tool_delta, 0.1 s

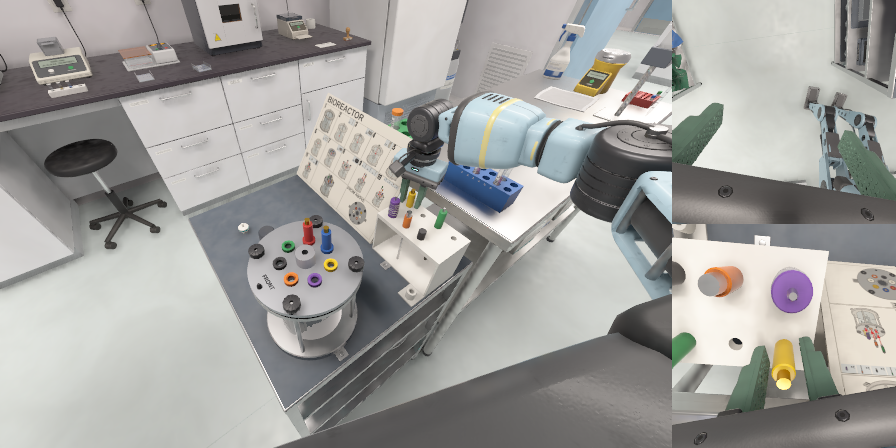R 188 459 527, 0 100 0, -80 0 59, 30. L -457 232 28, 0 100 0, 96 0 27, 110. Base. Head -16 46. Camera 618, 0 72 69, 100 0 0

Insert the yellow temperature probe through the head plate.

R500500500500500500477 L500500500 E499500
